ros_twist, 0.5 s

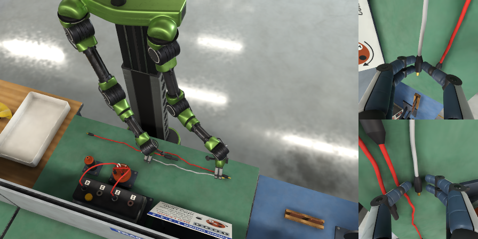R 335 194 20, 13 -13 -98, 99 -5 14, 28, tips 0 -23 145, 12 22 146, -12 23 146. L 343 627 78, 44 13 -89, -90 1 -44, 10, tips 0 14 144, 12 -13 146, -12 -12 146. Base. Camera 1087 631 1852, -50 -16 -85, -31 95 0

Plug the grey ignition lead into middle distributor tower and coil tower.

right_twist: {linear: {x: -0.001, y: -0.001, z: -0.001}, angular: {x: 0.00, y: 0.00, z: 0.00}}
right_gripper: {position: 0.020}
right_thumb: {thumb_x: 0.000, thumb_y: 0.011, thumb_z: 0.000}
right_index: {index_x: 0.000, index_y: -0.009, index_z: 0.000}
right_middle: {middle_x: 0.000, middle_y: -0.008, middle_z: 0.000}
left_twist: {linear: {x: 0.000, y: 0.000, z: 0.000}, angular: {x: 0.00, y: 0.00, z: 0.00}}
left_gripper: {position: 0.000}
left_thumb: {thumb_x: 0.000, thumb_y: 0.000, thumb_z: 0.000}
left_index: {index_x: 0.000, index_y: 0.000, index_z: 0.000}
left_middle: {middle_x: 0.000, middle_y: 0.000, middle_z: 0.000}
cmd_vel: {linear: {x: 0.000, y: 0.000}, angular: {z: 0.000}}
